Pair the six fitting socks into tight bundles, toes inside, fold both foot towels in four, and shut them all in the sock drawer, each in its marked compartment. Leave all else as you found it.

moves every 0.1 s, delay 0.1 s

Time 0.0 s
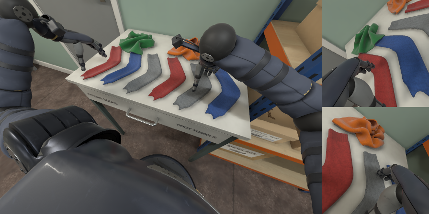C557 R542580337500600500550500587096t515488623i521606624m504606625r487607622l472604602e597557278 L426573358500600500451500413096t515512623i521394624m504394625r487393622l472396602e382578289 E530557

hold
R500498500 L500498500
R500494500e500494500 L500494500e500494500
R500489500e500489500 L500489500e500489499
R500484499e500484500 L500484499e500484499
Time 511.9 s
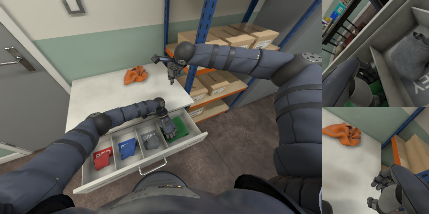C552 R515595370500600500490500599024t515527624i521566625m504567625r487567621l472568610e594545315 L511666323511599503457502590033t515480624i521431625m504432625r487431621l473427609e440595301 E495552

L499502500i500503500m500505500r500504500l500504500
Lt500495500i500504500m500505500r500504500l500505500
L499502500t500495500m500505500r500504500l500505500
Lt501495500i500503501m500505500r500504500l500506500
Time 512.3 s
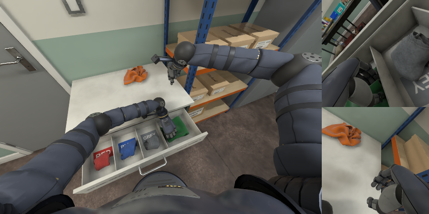C552 R515595370500600500490500599024t515527624i521566625m504567625r487567621l472568610e594545315 L511666323511599503457502590024t514476624i521436625m504438626r487436621l472433609e440595301 E495552

Lt501495500i500503501m500506500r500504500l500506500
Lt501494500i500505500m501506500r500504500l500506500
Lt501494500i500506500m501506500r500504500l500506500
Lt501493500i500506500m500507499r500505500l500506500
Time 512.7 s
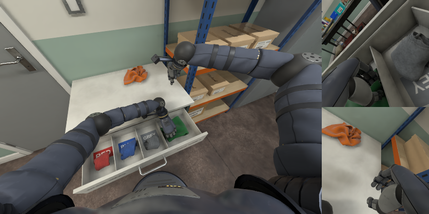C552 R515595370500600500490500599024t515527624i521566625m504567625r487567621l472568610e594545315 L511666323511599503457502590015t514472625i521441626m504443626r487441621l472441610e440595301 E495552

Lt501492500i500506500m500507499r500505500l500506500
Lt501497499i500507499m500507499r500505500l500506500
Li500508499m500502499r500505500l500506500
Li500508498r500506500
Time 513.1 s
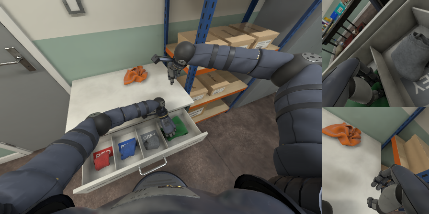C552 R515595370500600500490500599024t515527624i521566625m504567625r487567621l472568610e594545315 L512666323511599503457502590011t514473625i521447626m504447627r487446622l472449610e440595301 E495552

Lt501492499i500503499m500503499r500507500
Lt502479495i499508497m501507498
L499502500t504466488i499514493m501510496
Lt505458481i498521490m501513494
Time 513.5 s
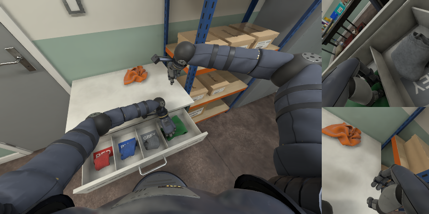C552 R515595370500600500490500599024t515527624i521566625m504567625r487567621l472568610e594545315 L512666323511599503457502590007t515470625i522449626m504448626r487451623l472451610e439595301 E495552

Lt505459481
hold
Lt505460481i497521490m502513493
Lt505459481i497522490
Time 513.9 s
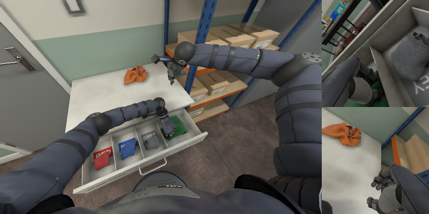C552 R515595370500600500490500599024t515527624i521566625m504567625r487567621l472568610e594545315 L511666323511599503457502590005t515469625i521449626m504449626r487451623l472451610e439595301 E495552

Lt505459481m501514493
hold
hold
L499503501t506457480i497522489m502514493
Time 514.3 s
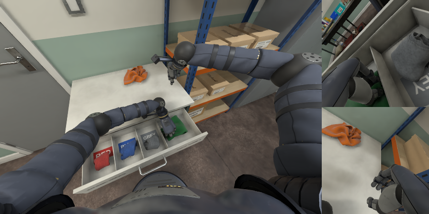C552 R515595370500600500490500599024t515527624i521566625m504567625r487567621l472568610e594545315 L511666323511599503457502590005t514469625i522450626m502450626r487451623l472451610e439595301 E495552

hold
hold
hold
L499502500
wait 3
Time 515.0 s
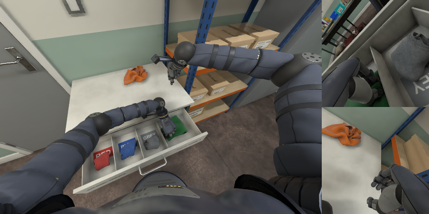C552 R515595370500600500490500599024t515527624i521566625m504567625r487567621l472568610e594545315 L511666323511599503457502590005t514469625i521450626m504449627r487451623l472451610e439595301 E495552

hold
L499503500
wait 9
L499499500
L499496500
L500494501
L500492501
